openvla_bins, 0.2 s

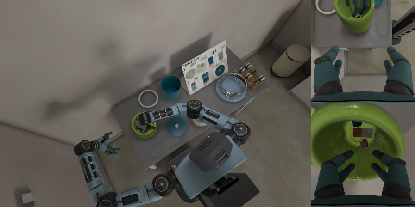R -99 153 1206, -15 27 95, -47 83 -31, 41, tips 19 -28 131, 19 29 131, -19 29 131, -19 -29 131. L -273 253 1063, 50 9 86, 52 76 -38, 107, tips 19 62 131, 19 -62 131, -19 -62 131, -19 62 131. Base. Camera 1313, -9 -39 -91

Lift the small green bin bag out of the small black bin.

127 116 101 128 128 128 80 128 129 128 128 128 128 128 128 128 128 128 128 145 117 149 128 128 128 199 128 125 128 128 131 128 128 131 128 128 125 128 128 128 128
